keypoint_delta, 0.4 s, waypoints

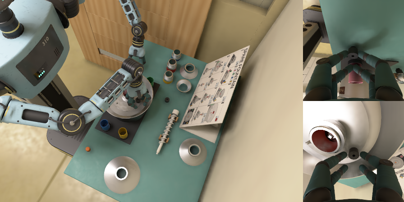R -43 1000 444, 9 97 -23, 94 -1 33, 28, tips 18 -22 131, 19 22 131, -19 22 131, -19 -22 131. L -74 1112 702, -13 87 -48, 97 0 -25, 19, tips 18 16 131, 19 -19 131, -19 -7 127, -19 5 127. Base. Camera 1143, 1 91 41, 100 -1 0

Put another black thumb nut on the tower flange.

R510455461497499499505499503t501501499i500499500m500500500r500500500 L501430497486501503514501496t500488496i500520492m500508496r500492496 B500499500
